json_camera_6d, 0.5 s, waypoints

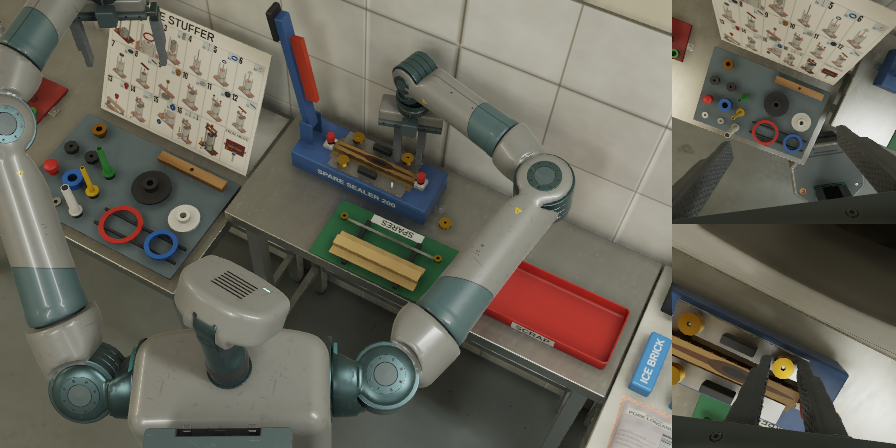R 154 -145 1915, 1 53 85, 98 17 -12, 33. L -396 -314 1690, 1 54 84, 100 -1 -1, 128. Base. Camera 2447, -2 -53 -85
{"right": {"position": [0.154, -0.145, 1.915], "rotation": [0.208, -0.830, 0.518, 0.978, 0.169, -0.121], "gripper": 0.033}, "left": {"position": [-0.396, -0.314, 1.690], "rotation": [-0.005, -0.844, 0.536, 1.000, -0.011, -0.009], "gripper": 0.128}, "base": [0.000, 0.000, 0.000]}

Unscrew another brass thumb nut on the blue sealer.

{"right": {"position": [0.154, -0.145, 1.914], "rotation": [0.993, -0.104, 0.046, 0.113, 0.840, -0.531], "gripper": 0.033}, "left": {"position": [-0.396, -0.313, 1.690], "rotation": [-0.005, -0.844, 0.536, 1.000, -0.012, -0.008], "gripper": 0.128}, "base": [0.000, 0.000, 0.000]}
